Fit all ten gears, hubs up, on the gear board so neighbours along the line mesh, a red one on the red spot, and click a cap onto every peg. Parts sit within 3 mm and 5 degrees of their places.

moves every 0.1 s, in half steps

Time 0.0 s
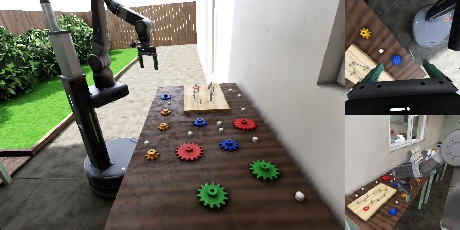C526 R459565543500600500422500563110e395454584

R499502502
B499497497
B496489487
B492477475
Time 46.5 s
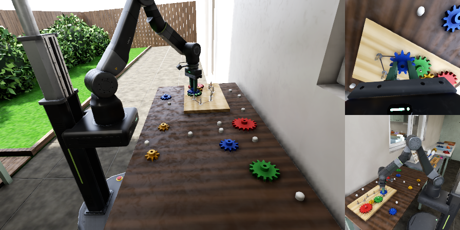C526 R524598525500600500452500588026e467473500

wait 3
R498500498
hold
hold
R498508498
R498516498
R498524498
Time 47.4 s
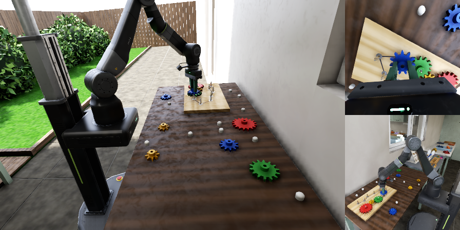C526 R524599525500600500452500588026e468473501

R498530498
R498532498
R498530498502500500500
R498526498
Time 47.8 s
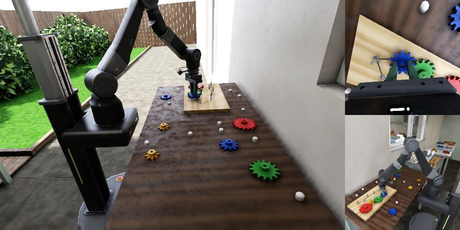C526 R524606525500600500452500588026e471477503

R498520498
R498512498
R498506498
hold
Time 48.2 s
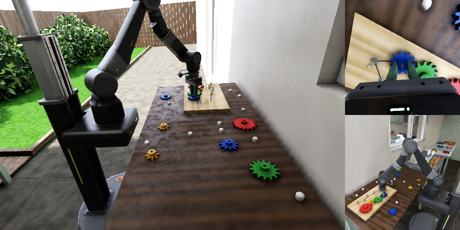C526 R524609525500600500452499588026e472478504

R498502500
hold
hold
R498502498500500500518
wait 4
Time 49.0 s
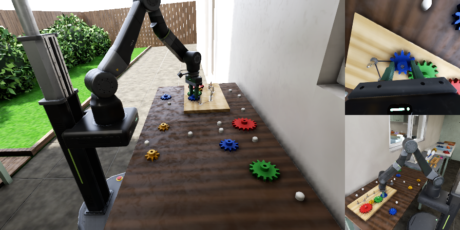C526 R524609525500600500452500588044e472478504

hold
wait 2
R498478498
R503458490500504500500
R521450465500508500500
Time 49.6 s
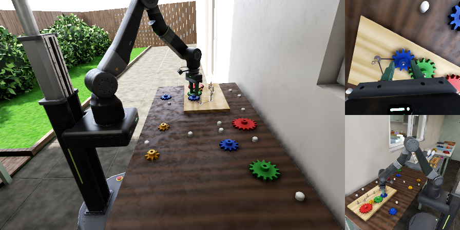C526 R525603524500600500454500589044e470476502

R543458437500512500500
R555472421500514500500
R558490413500516500500
R559500411500516500500
